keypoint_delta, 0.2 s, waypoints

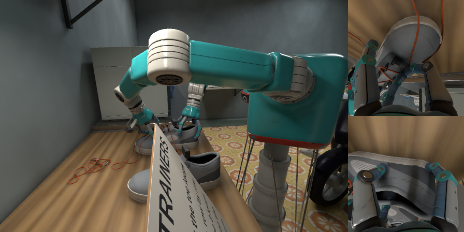R 46 310 698, -26 92 -31, 81 3 -59, 92, tips 0 -57 123, 59 0 123, 0 48 123, -54 0 123. L -103 284 676, 31 88 35, -88 41 -24, 0, tips 0 6 111, 76 0 122, 0 -7 111, -76 0 122. Base. Camera 364, -1 30 95, 100 3 0

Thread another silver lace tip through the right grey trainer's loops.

R499501501514501489490498507t500536495i453488492m495466491r548487486 L502503495t500483483i500500500m500525473r500500500 B500500500
